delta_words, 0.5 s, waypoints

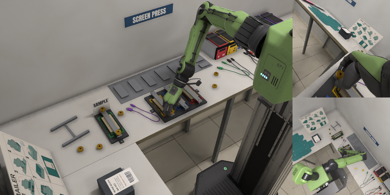R 122 1077 1001, -5 100 -1, -64 -4 -77, 34, tips 15 22 125, 24 71 125, 6 72 125, -10 40 66. Base. Camera 1128, 0 70 71, 100 1 0

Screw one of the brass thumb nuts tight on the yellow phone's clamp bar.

R right 1 up 1 ccw 6 tipleft 1 close 29t502527493i499486498m500485496r500500498 B500500500
